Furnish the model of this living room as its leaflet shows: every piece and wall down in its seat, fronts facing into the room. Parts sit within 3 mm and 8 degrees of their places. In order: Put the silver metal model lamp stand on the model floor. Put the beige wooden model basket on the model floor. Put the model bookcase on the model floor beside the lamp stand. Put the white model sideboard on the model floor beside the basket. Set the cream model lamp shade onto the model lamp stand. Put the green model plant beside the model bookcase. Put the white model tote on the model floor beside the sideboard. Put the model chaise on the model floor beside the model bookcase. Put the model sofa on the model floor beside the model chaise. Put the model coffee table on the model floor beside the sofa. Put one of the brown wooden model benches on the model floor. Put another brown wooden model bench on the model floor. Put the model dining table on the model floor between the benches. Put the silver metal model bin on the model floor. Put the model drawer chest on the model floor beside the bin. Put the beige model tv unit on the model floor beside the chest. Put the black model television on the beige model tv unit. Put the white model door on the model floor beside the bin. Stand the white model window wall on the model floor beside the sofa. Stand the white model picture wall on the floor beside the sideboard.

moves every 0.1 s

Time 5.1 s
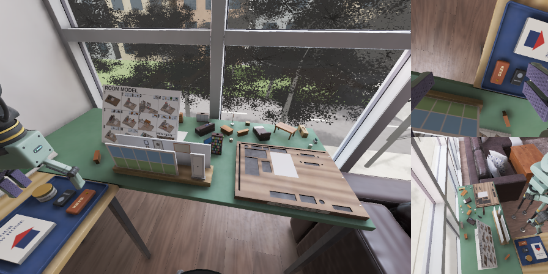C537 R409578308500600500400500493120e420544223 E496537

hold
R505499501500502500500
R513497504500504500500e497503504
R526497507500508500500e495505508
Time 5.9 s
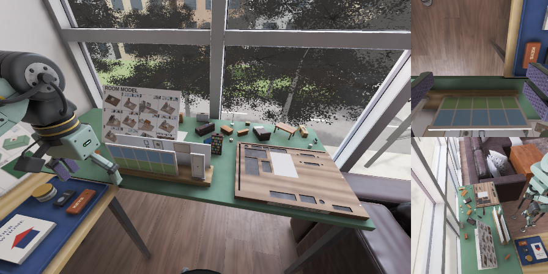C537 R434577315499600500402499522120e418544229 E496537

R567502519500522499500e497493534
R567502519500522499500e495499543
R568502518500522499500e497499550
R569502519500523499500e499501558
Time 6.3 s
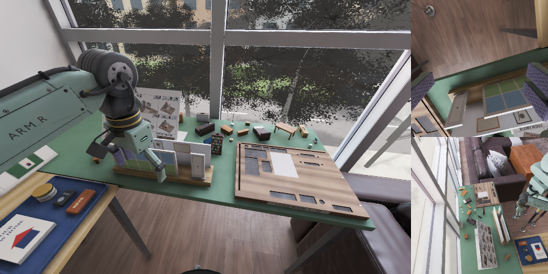C537 R462578323499600500414499551120e416542246 E496537

R569502519500523499500e503503565
R567502518500522499500
R567502519500522499500
R569501519500523499500e526488562
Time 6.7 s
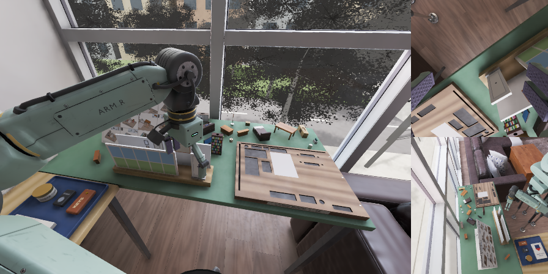C537 R490579330499600500435499576120e420541273 E496537

R568501519500522499500e532488559
R568501519500523499500e536501566
R568502519500522499500e541508567
R568502520500522499500e546505560
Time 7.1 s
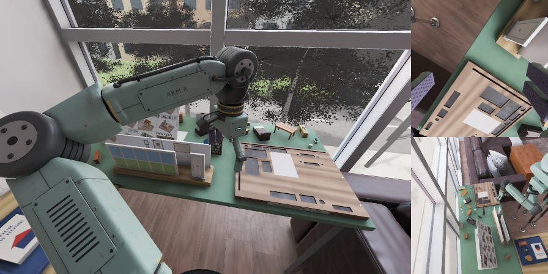C537 R518579338499600499462501593120e436539299 E496537

R568502519501522499500e551499550
R568502519501523499500e555499544
R567502519501522499500e558500539
R569502520501522499500e561502535
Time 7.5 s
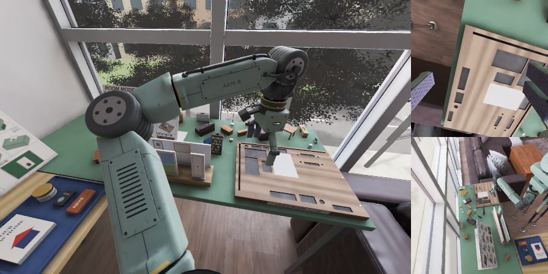C537 R545580346499600499493501600120e459539319 E496537

R567502519501522499500e562504529
R569502520501523499500e566506525
R569502520501523499500e568507519
R567501520501522499500e568507512
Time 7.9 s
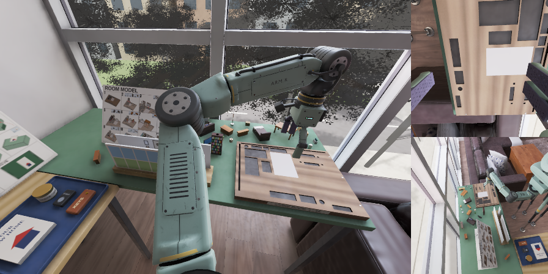C537 R574581353499600499526501597120e486541330 E496537

R567501519501522499500e569508506
R565502519501521499500e570509500
R564502519502521499500e571509494
R559502518502519499500e567509487
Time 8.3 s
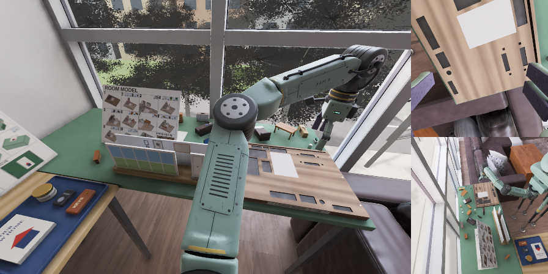C537 R601581361499600499554502584120e516545330 E496537

R552502516502517499500e564508482
R541503514501514499500e556507479
R535502512501511499500
R526503510502508499500
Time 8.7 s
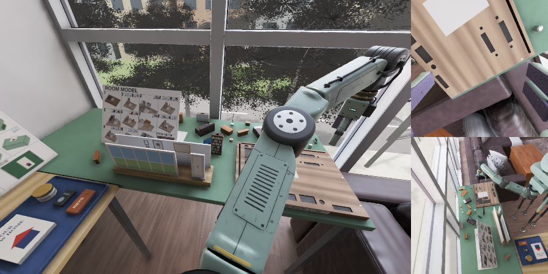C537 R617582365499600498569502572120e542548321 E496537

R518504507502506499500
R509503506
R503501503501501500500
hold
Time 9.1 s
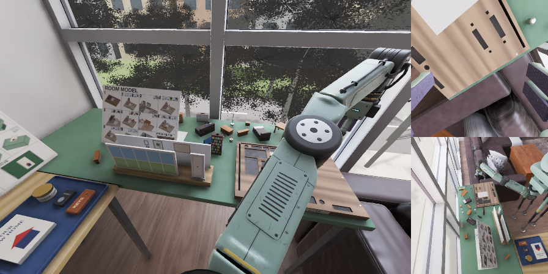C537 R621583366500600499572501569120e552550316 E496537

hold
R500500501
hold
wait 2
R501498500501500499500
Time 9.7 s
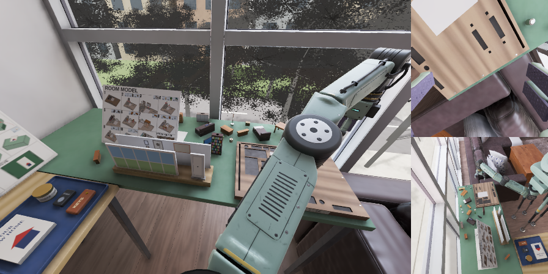C537 R621583367500600500572500569120e551550316 E496537

R503496499
R504493499502501499500
R506492498502501499500
R507490499503501498500e503500497
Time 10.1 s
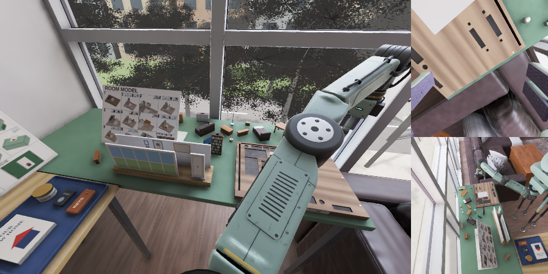C537 R622581366501600502573497569120e552549315 E496537

R508488499504501497500e503499499
R509486498504501497500e502498497
R510483498504501497500e503497495
R511481498505501496500e503497495
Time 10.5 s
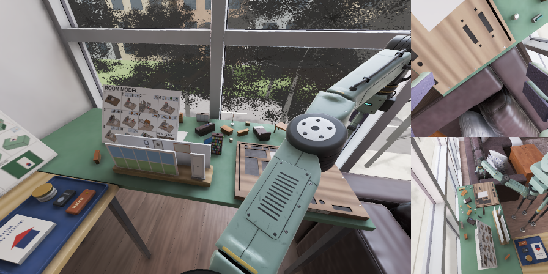C537 R626575365506600508573491567120e553548313 E496537

R511480499506501495500e502497497
R510478499506501495500e503497495
R510476499505500495500e504495494
R509475499505499494500e503495495
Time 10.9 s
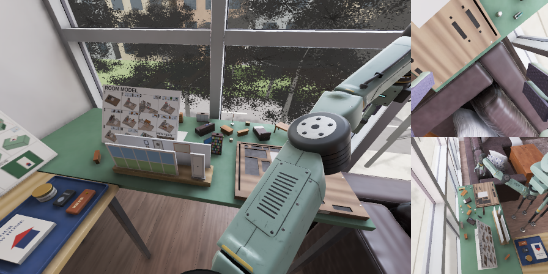C537 R630566365513598515573480566120e555546311 E496537

R508475500506499494500e503496496
R507474502506498493500e504497496
R506473503505497493500e503496495
R504473504505496493500e503496495
